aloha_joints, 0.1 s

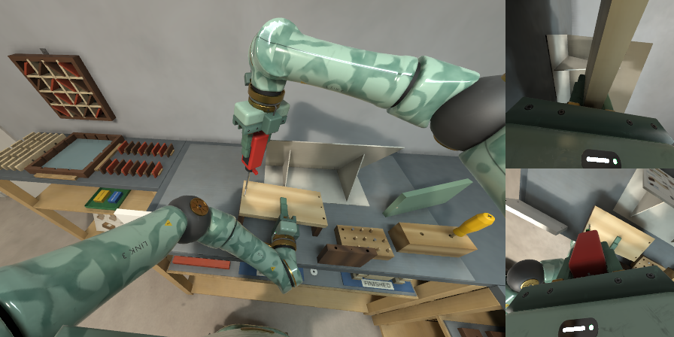R joints 102 10 -85 81 132 -107 68, 477 31 340, 1 15 -99, 63 -77 -11, 42. L joints 64 -13 -133 72 30 -127 -104, 478 -64 108, 100 0 0, 0 -15 99, 18. Torso joints 388. Base. Head 5 46. Camera 130 7 627, 70 6 -72, 8 -100 0
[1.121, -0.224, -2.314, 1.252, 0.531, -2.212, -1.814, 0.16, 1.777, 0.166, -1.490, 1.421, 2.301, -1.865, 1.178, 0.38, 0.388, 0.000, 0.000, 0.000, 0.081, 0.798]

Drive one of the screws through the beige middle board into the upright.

[1.121, -0.225, -2.316, 1.250, 0.532, -2.215, -1.819, 0.00, 1.769, 0.165, -1.492, 1.425, 2.289, -1.857, 1.178, 0.01, 0.388, 0.000, 0.000, 0.000, 0.081, 0.798]
